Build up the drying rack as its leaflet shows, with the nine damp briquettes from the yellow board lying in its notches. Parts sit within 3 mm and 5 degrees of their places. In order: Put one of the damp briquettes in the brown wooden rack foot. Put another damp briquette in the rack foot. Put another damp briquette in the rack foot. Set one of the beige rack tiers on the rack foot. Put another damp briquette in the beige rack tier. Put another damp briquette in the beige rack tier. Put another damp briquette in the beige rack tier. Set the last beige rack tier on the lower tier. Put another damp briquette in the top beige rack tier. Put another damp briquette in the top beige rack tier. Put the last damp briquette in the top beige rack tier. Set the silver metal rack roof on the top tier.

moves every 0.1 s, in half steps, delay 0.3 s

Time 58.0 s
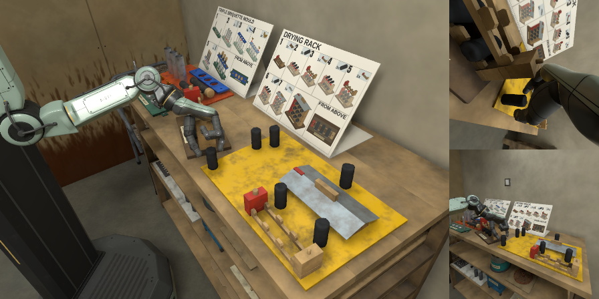C538 R474648440517580443596500529028t520523648i520588650m507552589r486549580e357606427

Rt500501500i500499500r500500499
Rt500504499i500495499m500501498r500500497
Rt501510497i501489497m501500496r500500496
Rt501513496i501487496
Rt501514496i502485496m500500496r500500497
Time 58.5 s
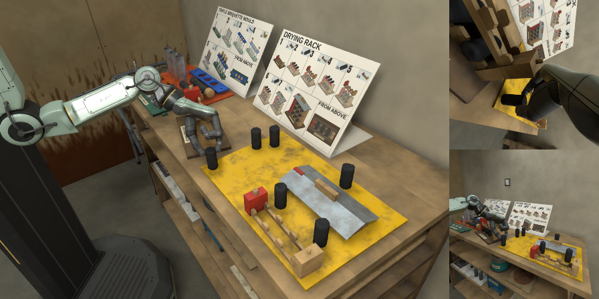C538 R474648440517580443596500529015t519532649i521581650m507552589r486549580e357606427

Rt501514497m500500496r500500497
Rm500500496r500500497
Rm500500496r500501497
R500494500m500500496r500501497
R500474500501502498500
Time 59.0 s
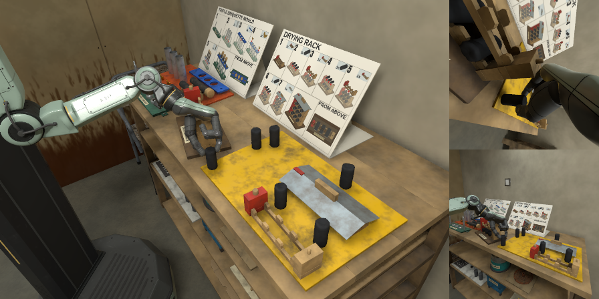C538 R474648440517580443596500529013t520534648i520579650m508552583r486549574e357606427

R499446502506506496500m500500497r500501497
R495414507521516489500
R493390512537528482500m500501498r500501497
R487386523544536478500
R480394535548540475500
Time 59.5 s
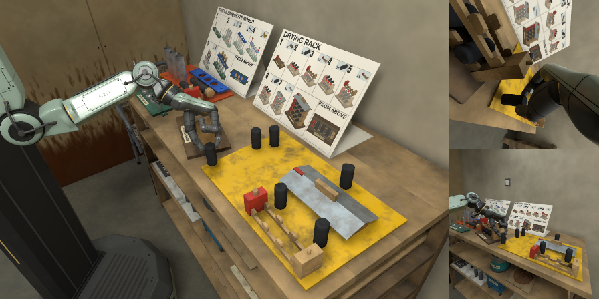C538 R474640440518582446597496525013t520534648i520579650m508552578r486550570e357606427

R474410548548540473500
R470426557548540475500
R467446565547538477500
R465464570547536477500
R465482570544536478500
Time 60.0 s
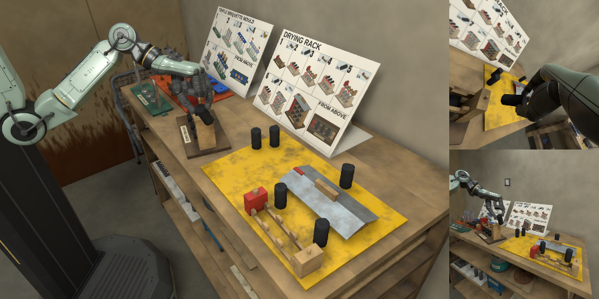C538 R469612451526594478594470484013t520534648i520579650m508553576r486551568e358606427

R466494568542534479500
R466506568539532480500
R467518567539530482500
R469524565537528482500
R470534564537528482500
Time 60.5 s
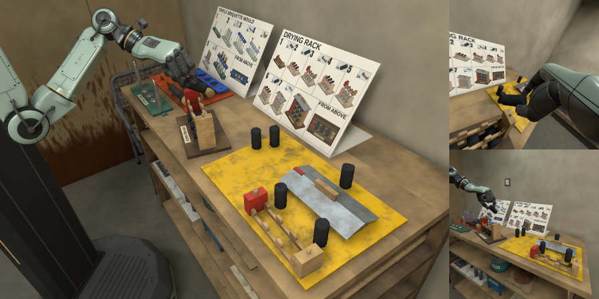C538 R460605471544589506574467441013t519534648i520579650m508553576r486551568e358606428

R471542562537528482500
R473552556536528484500
R474560552533526485500
R479564545532524484500
R483566534528520487500
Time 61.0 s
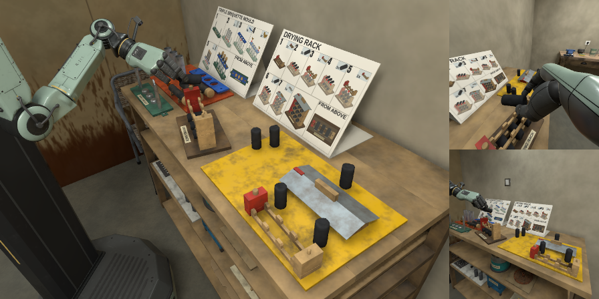C538 R453613489564574520548482414013t519534648i520579650m508553576r486551568e359606431

R488562521522516491500
R494548511517512494500
R496532505512508496500
R497516501
hold
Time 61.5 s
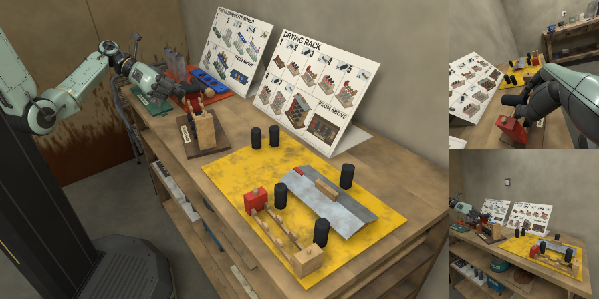C538 R449630499578559523528500404013t519534648i520579650m508553576r486551568e361606435

hold
R501514498
R501530498
R500532500
R500528500
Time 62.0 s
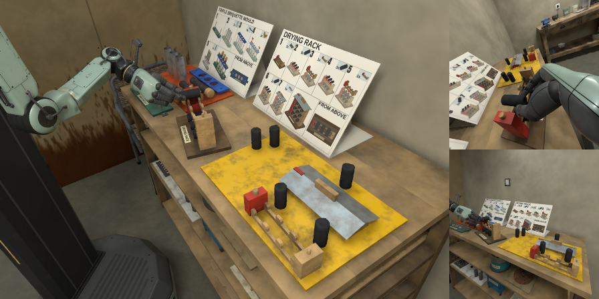C538 R448633499579557523526504403013t519534648i520579650m508553576r486551568e361606436

R498522499
R498514499t501510498i502490498r500501500
R500506500t500503499i500496499r500501500
Rt500499500i500501500r500499500
Rr500499500
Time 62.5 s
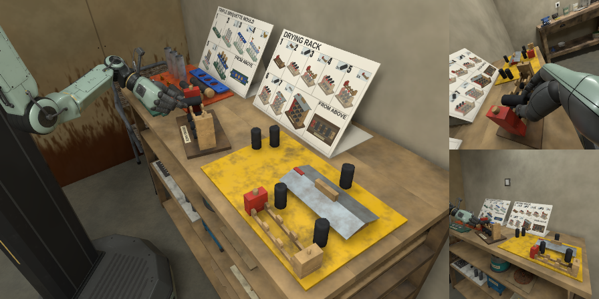C538 R448641499579557523526503403013t519534648i520579650m508553576r486551568e361606436

Rt500499500i500501500
hold
Rt500497500i500502500
Ri499503500
hold
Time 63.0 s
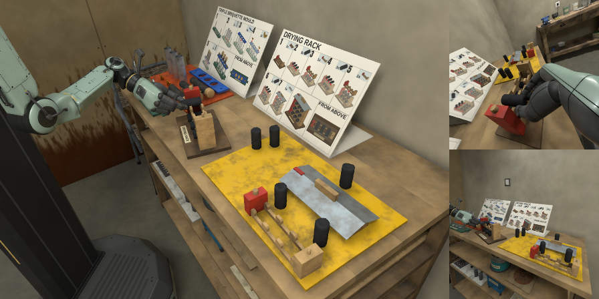C538 R448641499579557523526503403016t519532648i520581650m508553576r486551568e361606436

Rt500498500i500501500m500499505r500499504
R498500499m500500507r500499506
R486502497i500501500m500500507r500500508
R476504491m500500504r500499507
R477502476m500500503r500499506
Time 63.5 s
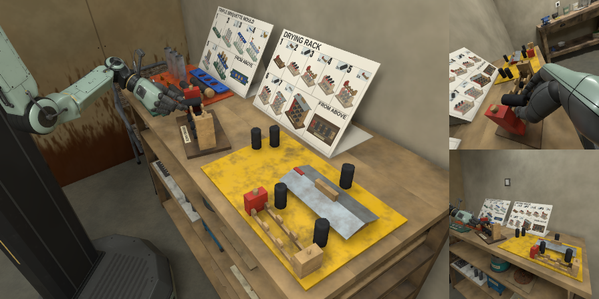C538 R448641499579557523526503403020t519529648i520584650m508553579r486550570e361606436

R485500465m500500503
R499502463
R511500470m500500503
R518500485
R518500498501500498500m499500502
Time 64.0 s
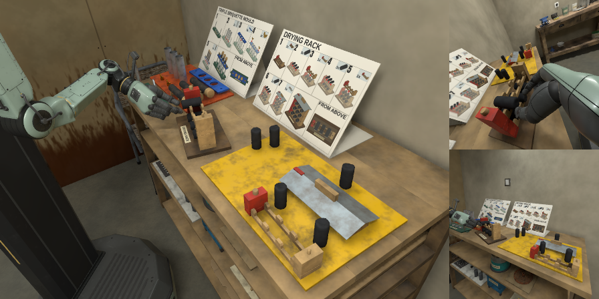C538 R444642493579557523526503404021t519528648i520585650m508553586r486549579e358606428

R516500504m499500502
R513500505
Rm500500501
R500498500
R489494496
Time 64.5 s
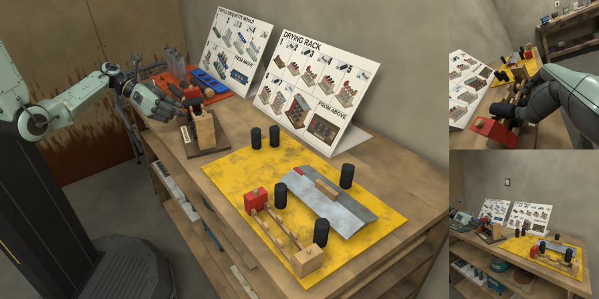C538 R448642491579557524526504404021t519528648i520585650m508552589r486549579e358606429

R477486494
R475470497
R481462499
R491474501
hold
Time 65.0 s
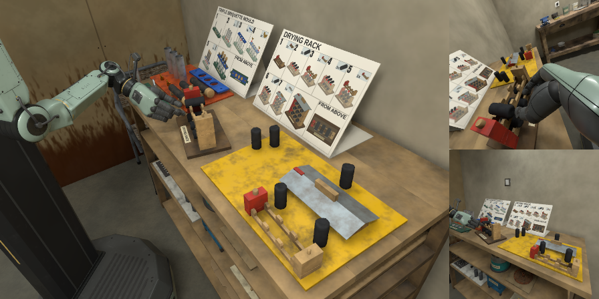C538 R445639490579557524526504404021t519528648i520585650m508552589r486549579e357606426

hold
hold
R498480489497498503500t500497501i499502500
R502462473491494507500t500495501i499504500
R524458443484490513500
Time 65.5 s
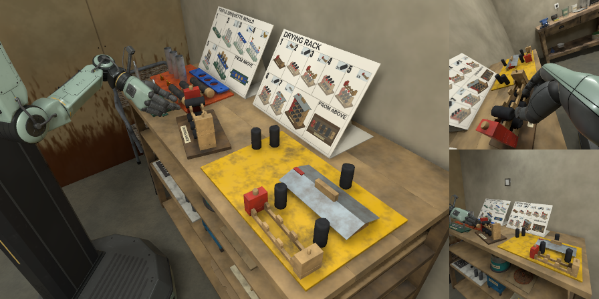C538 R444635491579557524526504404021t519528648i520585650m508552589r486549579e357606426

R547462415479486516500i500502500
R557472410477486517500
R558484419475486516500
R556490425475486516500
R557492427475486516500
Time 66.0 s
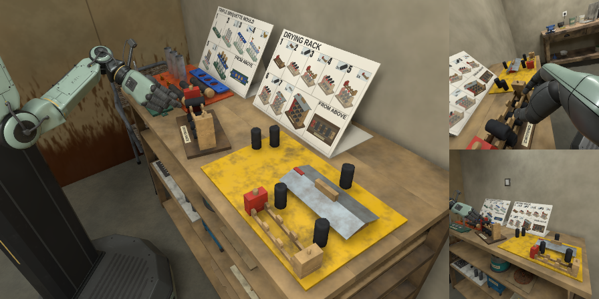C538 R450626476570568522535495407028t519524649i519589650m508552590r486549579e352605418

R559494428475486516500
R562496425474484518500
R565498424471484519500
R567500423469482520500
R572504420466480523500
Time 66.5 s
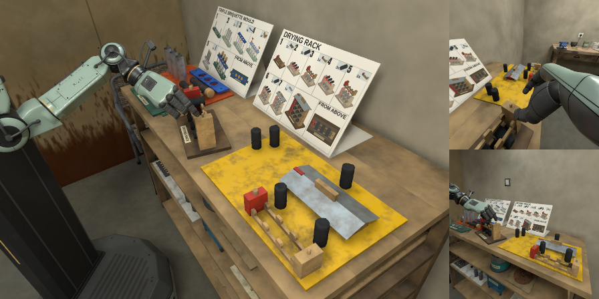C538 R465624455553584514551481416028t519523649i520589650m508552590r486549579e350606422

R576504417466480523500
R579506414465480525500
R583508409462478528500
R589510405459476530500
R592512402459474530500
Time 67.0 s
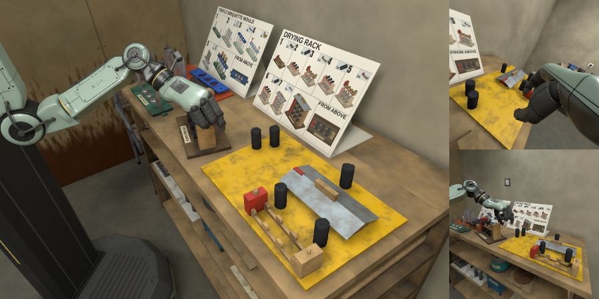C538 R484626431531595495571473435028t519523649i520589650m508552590r486549579e365606429

R592514402459474530500
R592516402460474528500
R589518403462476527500
R584518412466478523500
R578516418469480520500
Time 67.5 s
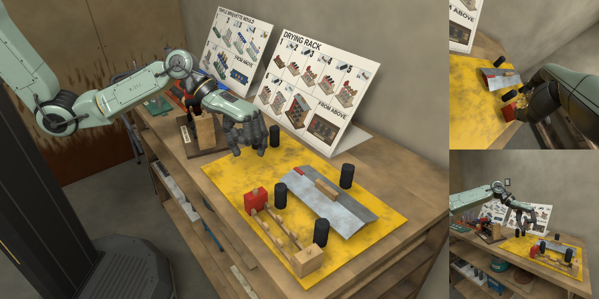C538 R507629403508593463591478464028t519523649i520589650m508552590r486549579e392600427

R571516424475484516500
R564516430478486513500
R557516438481486512500
R549516448485488512500
R539516459489490507500
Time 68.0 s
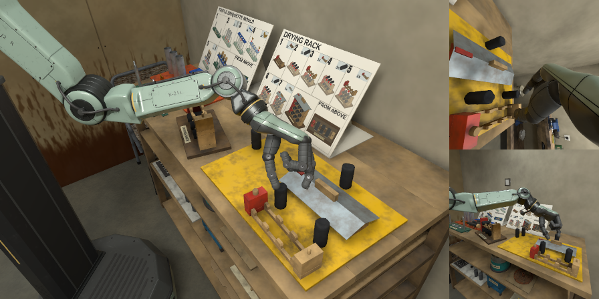C538 R528633378497579439599493486028t519523649i520589650m508552590r486549579e415588421

R527512474492494504500
R515508488
R506504496500498500500
hold
hold
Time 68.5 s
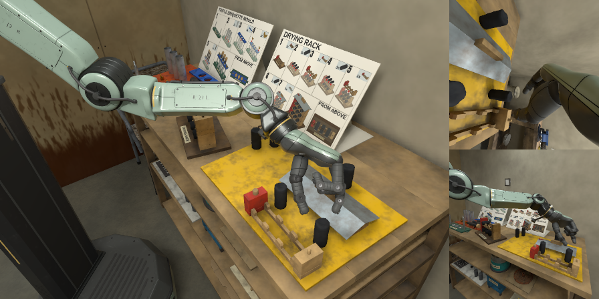C538 R539637366496571429600500494028t519523649i520589650m508552590r486549579e427578417

hold
R502500501
R502506501
R501524503
R499538502
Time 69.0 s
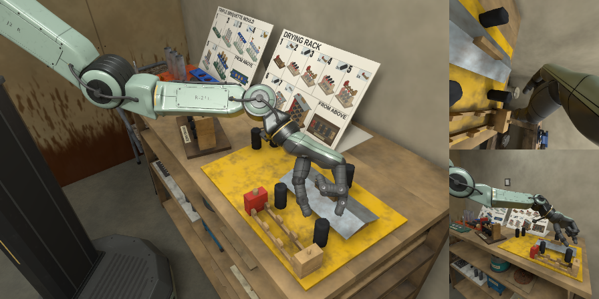C538 R539637366496571430600500495028t519523649i520589650m508552590r486549579e427578417

R499542502
R500538500
R500528500
R500514500
hold
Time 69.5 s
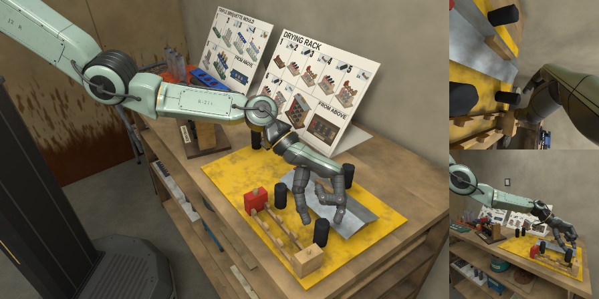C538 R539646366496571429600500495028t519523649i520589650m508552590r486549579e430575416

R499502502
hold
Rt501505500i500497500
Rt500509500i500493500
Rt501512499i501490500
Rt500506499i501489500
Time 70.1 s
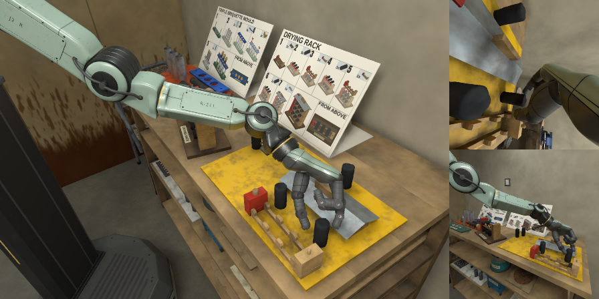C538 R539648366496571430600500495028t519523649i520589650m508552590r486549579e431574416

Rt500505500i501494500
Rt500502499i500497499
Rt501509498i501493498m500500498r500500498
Rt501514496i501487496m500500496r500500496
Rt501515496i502486496
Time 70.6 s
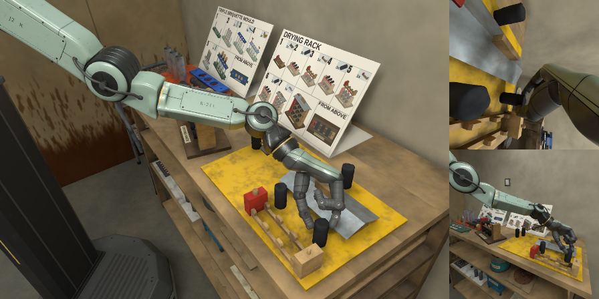C538 R539648366496571430600500495015t520532649i520580651m508552590r486549579e431574416

Rt501516496i502485496m500500496r500500497
Rt501515496m500500496r500500497
Rm500500496r500500497
Rm500500496r500501497
R500494500m500500496r500501497
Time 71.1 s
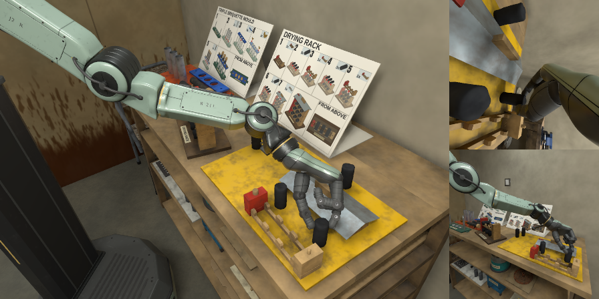C538 R539648366496571430600500495013t520534648i520579650m508553585r486549575e431574416

R499480502
R498464510501500498500m500500497r500501497
R493452525504504495500
R488446538507506494500m500501497r500501498
R483446551512510492500
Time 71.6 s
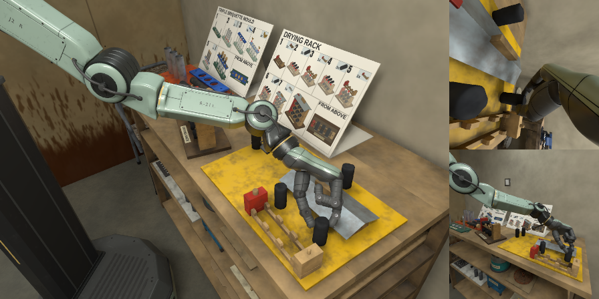C538 R539645366496571430600500495012t520534648i520579650m508553579r486550570e428577417

R474448563517514489500
R468450574518514487500
R460452583521518482500
R452456595527522480500
R442460604532524478500
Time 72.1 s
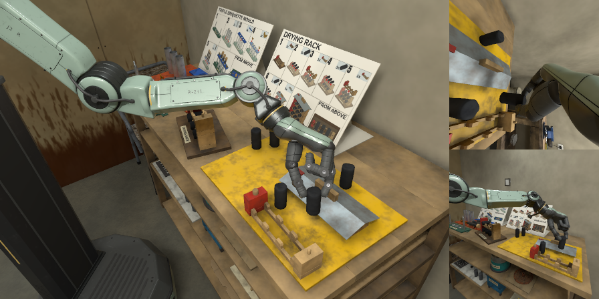C538 R534631380498579438599492487013t520534648i520579650m508554576r486551568e418586423

R434464608535526475500
R428470608537528475500
R423476608538530473500
R420482607538532472500
R416488605540530472500
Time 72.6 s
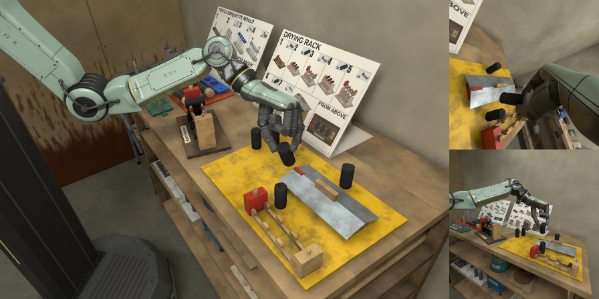C538 R519620409508593463590478462013t520534648i520579650m508554576r486551568e401596432

R412492604540530472500
R408496603540530472500
R410502599539528474500
R412506593537526475500
R413510589534526477500
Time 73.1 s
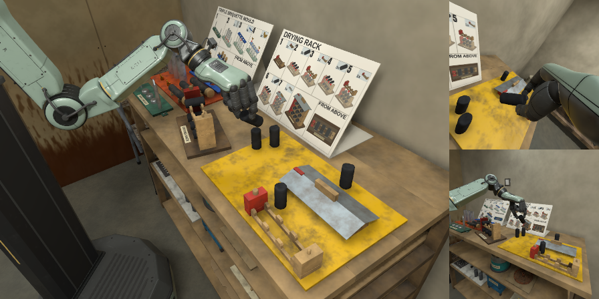C538 R497616440529595494567475431013t520534648i520579650m508554576r486551568e379603435

R414516588532524478500
R415520584532522478500
R414528581531520480500
R416534577528518483500
R426544566523516485500
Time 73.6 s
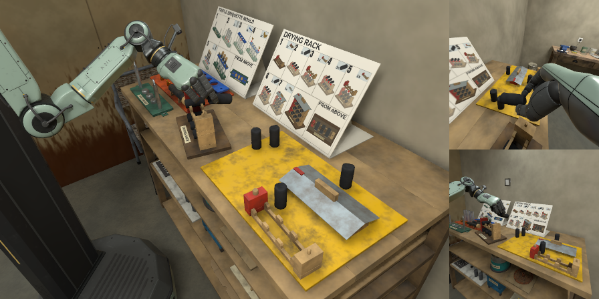C538 R473618466553584514543487411013t520534648i520579650m508554576r486551568e363606432

R442550553519512488500
R462548533514508490500
R479540516510506495500
R492524505
R499510502502500501500
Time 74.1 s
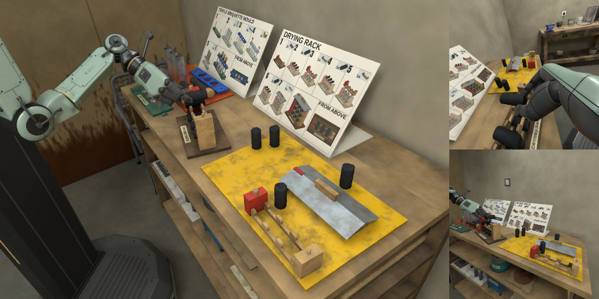C538 R454628484569570521528502404013t519534648i520579650m508554576r486551568e359606429

hold
hold
hold
R500516500
R500532500501500498500
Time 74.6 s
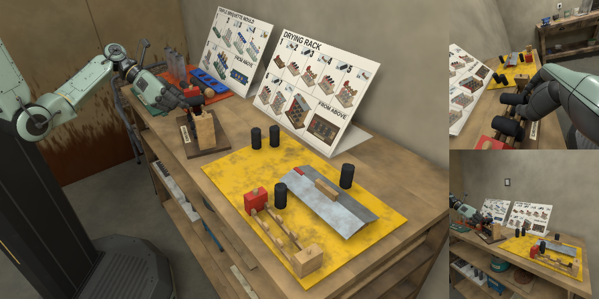C538 R453633486570568522526504404013t519534648i520579650m508554576r486551568e358606429

R500534500
R500530500
R498522499
R498514499t502511497i502488497r500501499
Rt501504499i501496499r500501500
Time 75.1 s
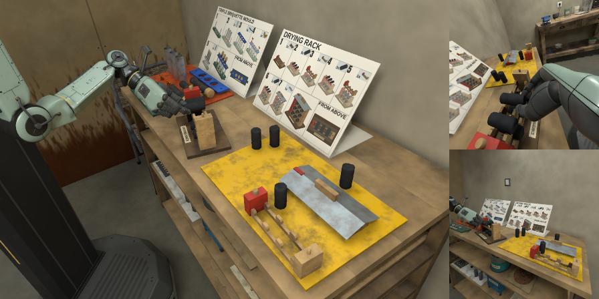C538 R453640486571567522526504403013t519534648i520579650m508554576r486551568e358606428

Rt500499500i500501500r500499500
Rr500499501
Rt500499500i500501500
hold
Rt500497500i500503500
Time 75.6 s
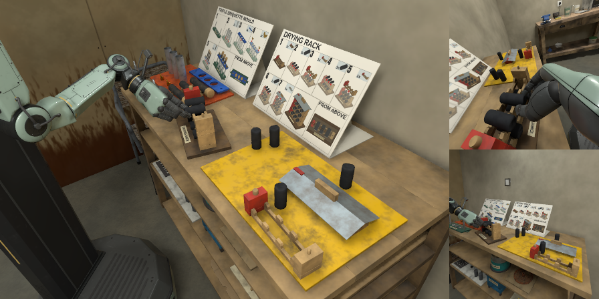C538 R453641486570567522526505404015t520533648i520581650m508554576r486551568e358606428

Rt499496500i499504500
Ri499503500m500500501
Rt500498500m500499506r500499505
R498500499t500499500m500498509r500499506
R486502497t500499500m500498509r500499507
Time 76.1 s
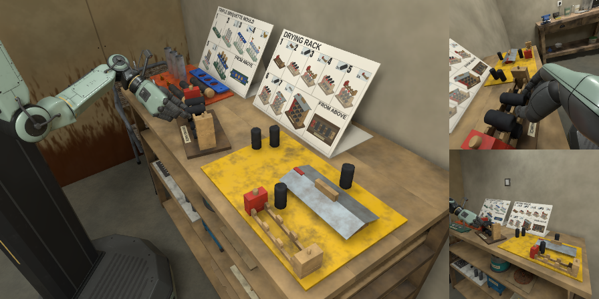C538 R453641486570567522526505404021t519529648i520585650m508554576r486551568e358606428

R474502490m500500507r500499506
R475500476i500499500m500502504r500499505
R484500464m500500503
R499500463m500500502
R513500471
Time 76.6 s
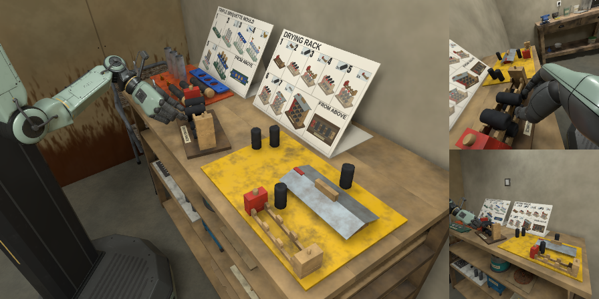C538 R448642483570567522526505404021t519528648i519585650m508552587r486549578e356606424

R518502485
R517500500
R515498506
R513498505
hold
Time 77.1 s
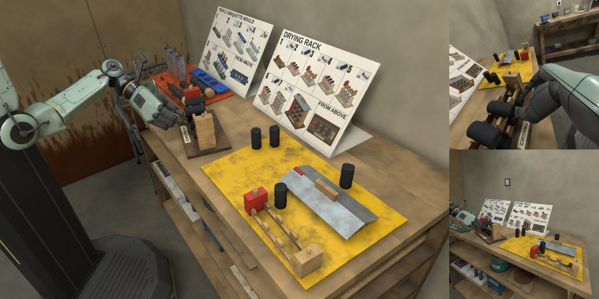C538 R451642477570568522526505404021t519528648i520585650m508552589r486549579e354606421

R500500500
R489496496
R477486494
R476470495
R483462500
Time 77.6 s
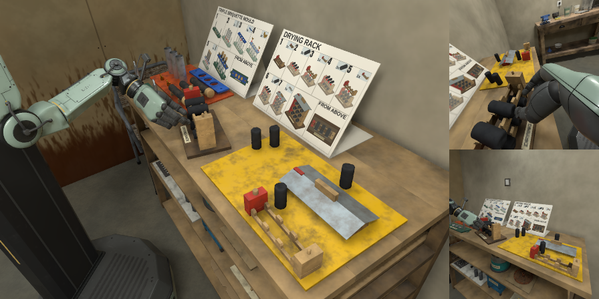C538 R452641478570567522526505404021t519528648i520585650m508552589r486549579e354606422

R490474503
hold
hold
hold
R504484495495494502500t500498501i500501500
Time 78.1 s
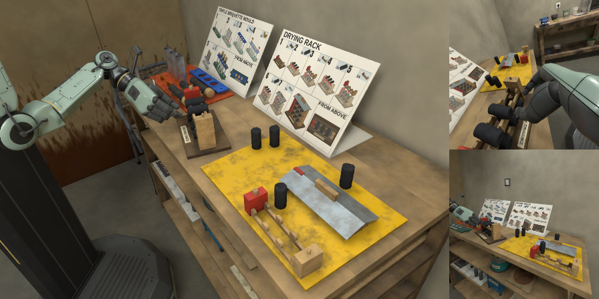C538 R447635477570568522526505404021t519528648i520585650m508552589r486549579e353606420

R512468492485488505500t500495501i500504500
R531460486475478510500t500496500
R551458485467470513500
R562462483465466515500
R564470483463466514500
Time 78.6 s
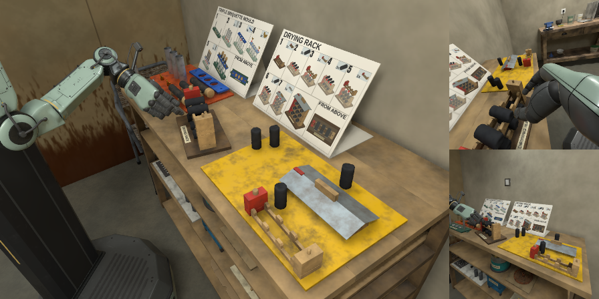C538 R451629475565573521536496407027t519524649i520588650m508552589r486549579e353606420

R563476485461464513500
R564480488461464513500
R562484487460464515500
R562486489460462515500
R564490490460460515500
